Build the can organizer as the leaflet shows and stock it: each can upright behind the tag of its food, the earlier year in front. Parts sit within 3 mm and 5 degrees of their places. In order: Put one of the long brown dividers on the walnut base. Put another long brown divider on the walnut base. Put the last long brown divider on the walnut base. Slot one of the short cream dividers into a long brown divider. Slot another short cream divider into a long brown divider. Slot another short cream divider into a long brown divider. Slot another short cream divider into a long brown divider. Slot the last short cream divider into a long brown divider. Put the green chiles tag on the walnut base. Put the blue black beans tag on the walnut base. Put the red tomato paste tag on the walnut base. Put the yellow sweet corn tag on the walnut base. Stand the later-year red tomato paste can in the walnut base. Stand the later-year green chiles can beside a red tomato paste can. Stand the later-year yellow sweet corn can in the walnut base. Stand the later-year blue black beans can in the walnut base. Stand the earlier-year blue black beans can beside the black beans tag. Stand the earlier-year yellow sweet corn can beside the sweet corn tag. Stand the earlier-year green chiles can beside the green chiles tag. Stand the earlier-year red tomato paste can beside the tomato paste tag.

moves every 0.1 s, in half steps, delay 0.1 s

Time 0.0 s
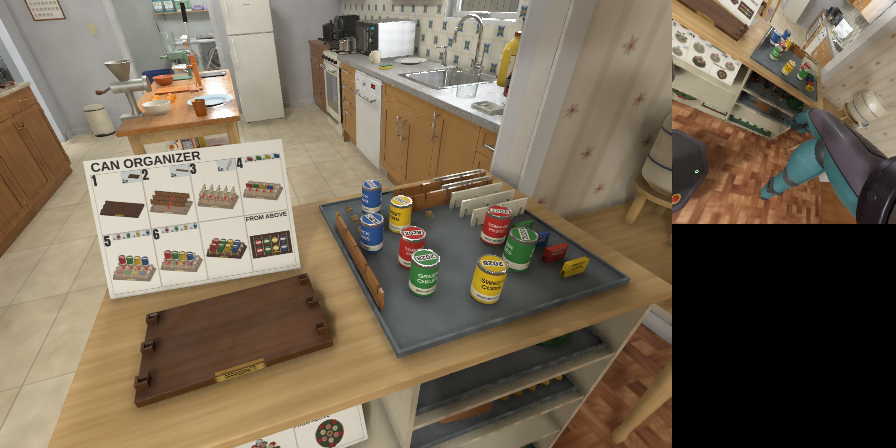C534 R597570218500600500488500599096t515488623i521606624m504606625r487607622l472604602e554463236

hold
B502498501
B506493502
R500500500 B512485504
B518477507
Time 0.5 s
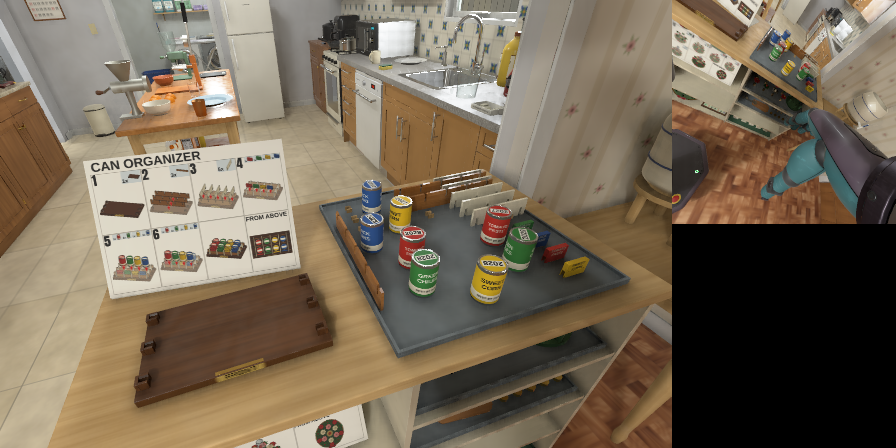C534 R598569220500600500488500599096t515488623i521606624m504606625r487607622l472604602e556463239

B524470509
B530464511
B535459513
B539454515
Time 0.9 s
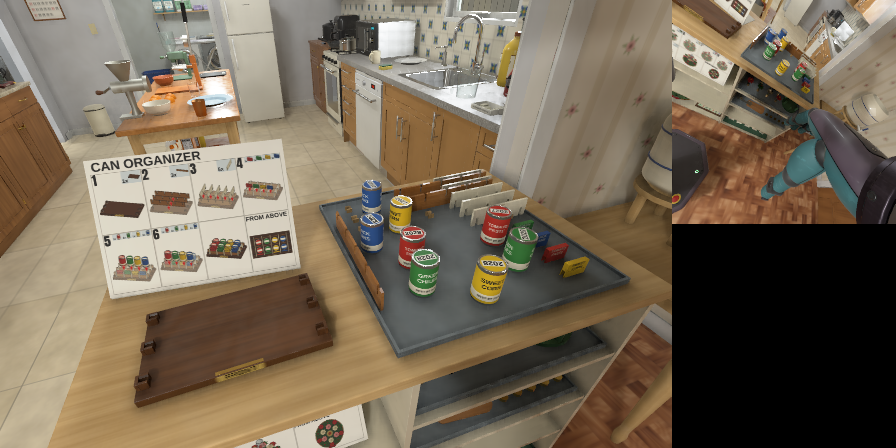C534 R610570236500600500485500599096t515488623i521606624m504606625r487607622l472604602e567463253

B542450516
B544447516
B546446517
B546445517
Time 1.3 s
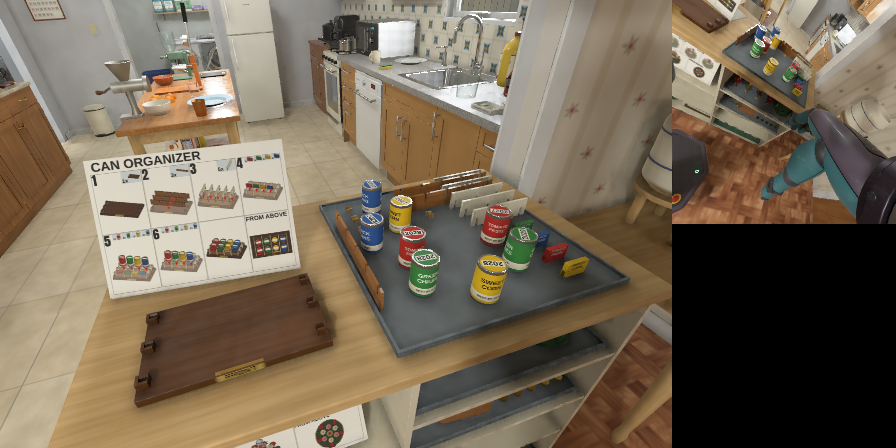C534 R627570261500600500480500598096t515488623i521606624m504606625r487607622l472604602e582463276

B546445518
B545445517
B544448516
B541451515
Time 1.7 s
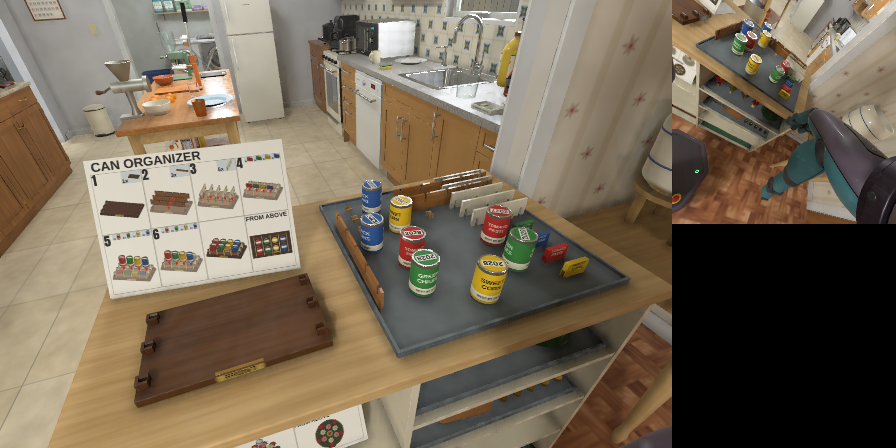C534 R643570288500600500475500597096t515488623i521606624m504606625r487607622l472604602e598463300

B537455514
B533460513
B528467511
B523473509
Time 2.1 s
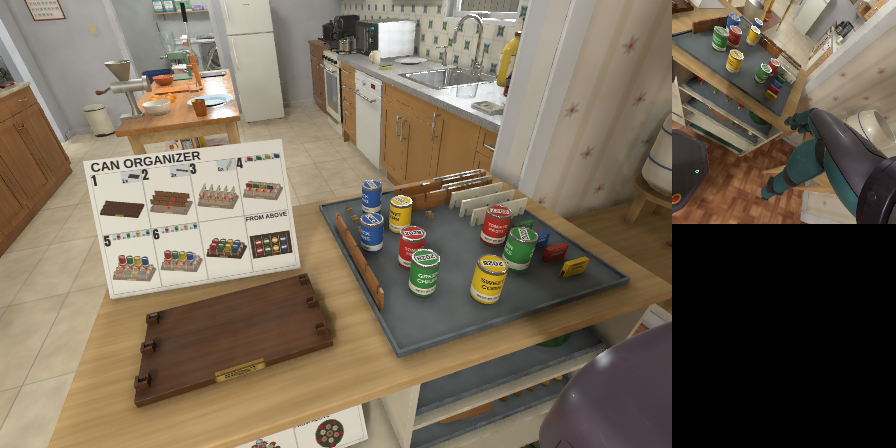C534 R654570309500600500472500596096t515488623i521606624m504606625r487607622l472604602e608463319

B517480506
B510487504
B504495501
hold
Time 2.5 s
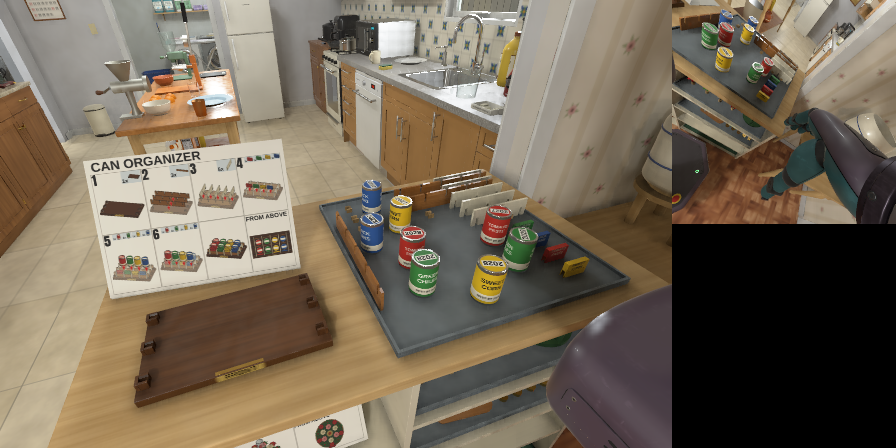C534 R658570316500600500470500595096t515488623i521606624m504606625r487607622l472604602e612463325

hold
hold
hold
R491484505t500505501i500495501m500494500r500494500l500496502
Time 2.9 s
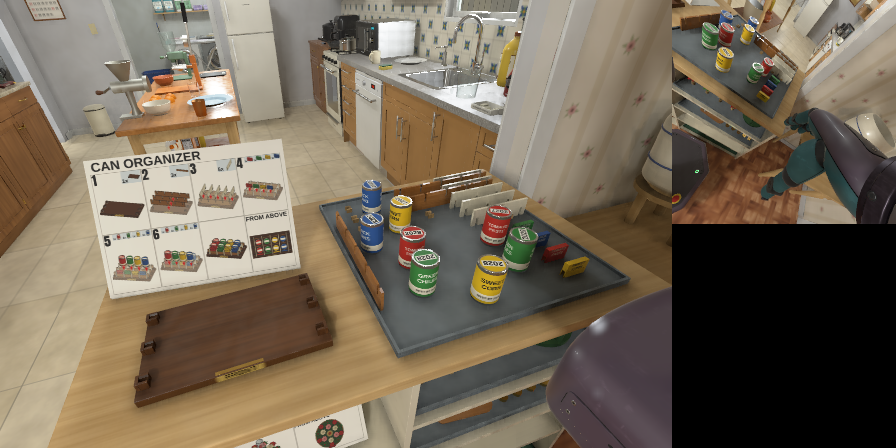C534 R658570315500600500470500596096t515488623i521606624m504606625r487607622l472604602e612463325

R476466510t500512501i500488501m500488500r500488500l500491505
R451450523500498500500t500513501i500486501m500488500r500488500
R426444531501494502500t500513500i500489500m500488500r500488500l500494503
R398450534506482504500t500512500i500489500m500488500r500488500l501492503
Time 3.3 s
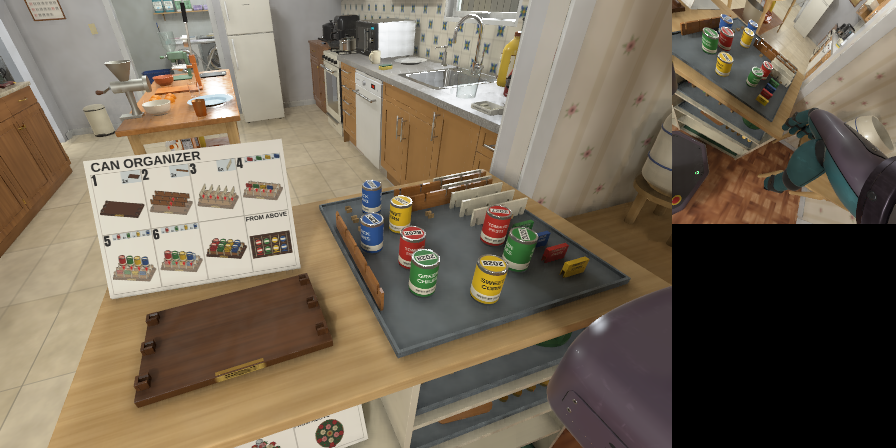C534 R652564318500600500470500595075t515502624i521591626m504593625r488593622l472596607e602458320

R377460531509468508500t500512500i500489500m500488500r500488500l501490502
R369476519516458511500t500513500i500489500m500488500r500488500l500489501
R367488507520452514500t500511500i500488500m500488500r500488500l500488500
R370496497524450515500t500509500i500488500m500488500r500488500l500488500e476480415
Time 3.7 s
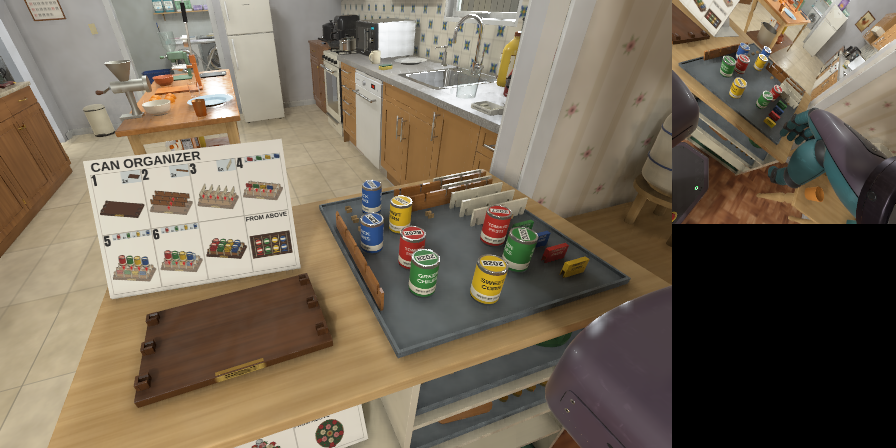C534 R633559322495600506453493588045t515517624i521577626m504577625r488577622l472582609e588451304

R373498492527448516500t500509500i500488500m500488500r500488500l500487500e481490456
R372500490528448514500t500509500i500494500m500495500r500495500l500495500e482496477
R371500493530450513500t500503500i500496500m500495500r500496500l500495500e475500496
R370500502528450509500t500504500l500497500e459506516
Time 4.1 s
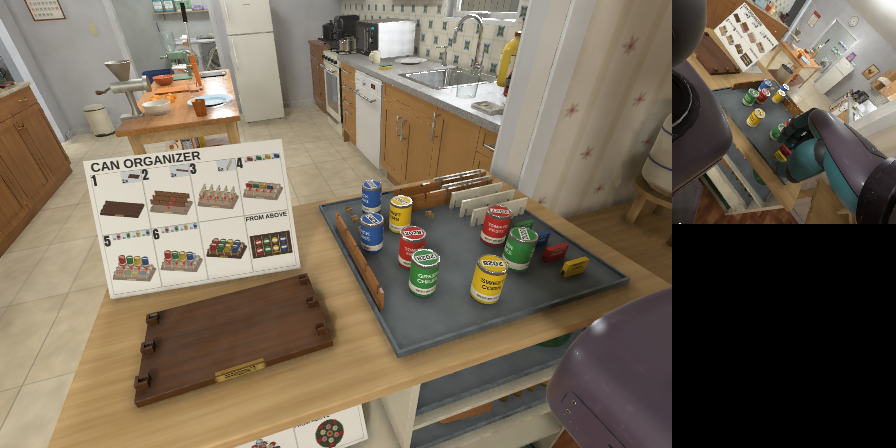C534 R613559321485597517432477570025t515527625i521566626m504567625r488567622l472571609e585450298

R394498504523460507500t500505499i500496499m500497499e456508525
R432498504514474504500t500502500i500499500m500499500e467508520
R467498503l500499500e484504508
Re496500501
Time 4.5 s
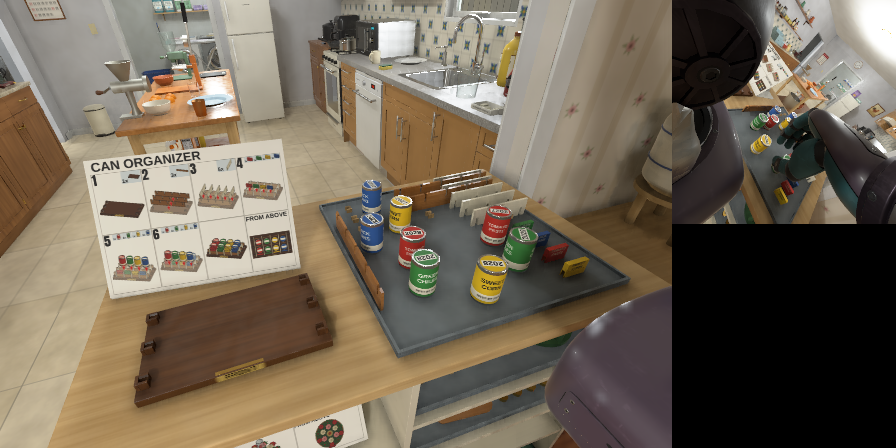C534 R600559322479595523422470555020t515529624i521564626m504565625r488566622l472568609e579451301

hold
hold
hold
R489498518
R477498539
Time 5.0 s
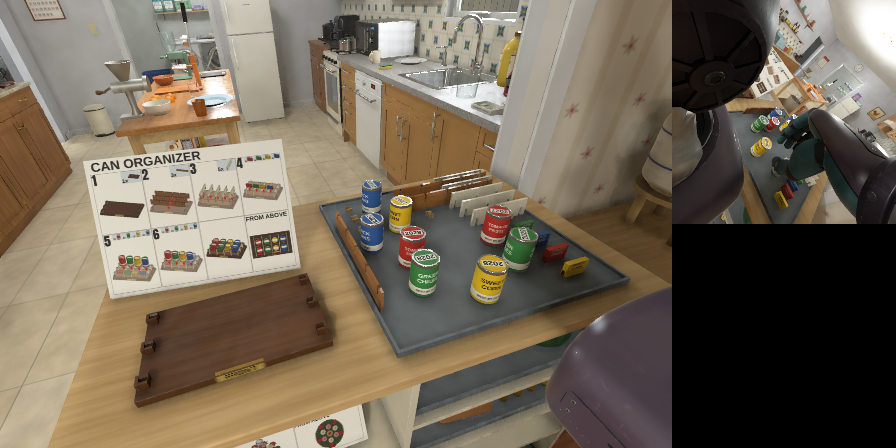C534 R599559322479595524422469554021t515529624i521564626m504565625r488566622l472567609e579451302

R460496568
R447496592e407530538
R431494616e390536524
R421492634503506501500e388538506
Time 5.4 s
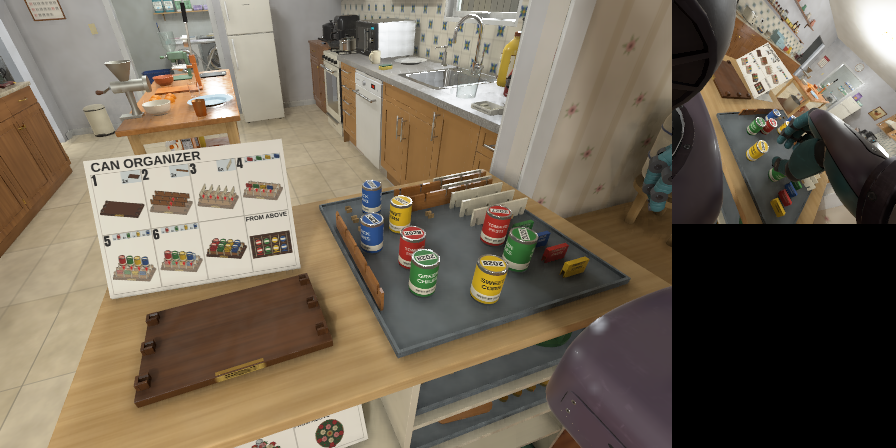C534 R594558333479595523422470554021t515529624i521564626m504565625r488566622l472567609e566455308

R414492639507518508500
R411492636512532517500
R411494625518538528500
R411496612521540537500e475512496
